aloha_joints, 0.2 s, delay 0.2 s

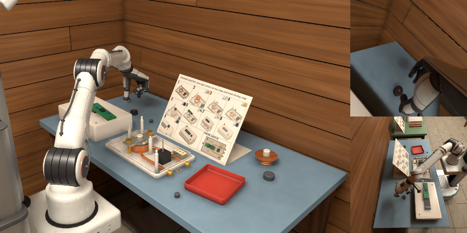R joints -39 46 56 -34 53 21, 718 495 90, -1 0 -100, 97 25 -1, 42, tips 24 24 165, 23 113 170, 8 62 122, -14 57 94, -30 56 84. Torso joints 441. Base. Camera -384 -929 787, 64 65 -41, 72 -70 2
[-0.686, 0.802, 0.977, -0.597, 0.929, 0.361, 0.31, 0.024, 0.024, 0.165, 0.023, 0.113, 0.170, 0.008, 0.062, 0.122, -0.014, 0.057, 0.094, -0.030, 0.056, 0.084, 0.441, 0.000, 0.000, 0.000]

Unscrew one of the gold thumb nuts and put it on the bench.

[-0.686, 0.802, 0.977, -0.597, 0.929, 0.361, 1.00, 0.022, -0.014, 0.175, 0.033, 0.148, 0.177, 0.009, 0.144, 0.178, -0.015, 0.057, 0.094, -0.030, 0.056, 0.084, 0.441, 0.000, 0.000, 0.000]
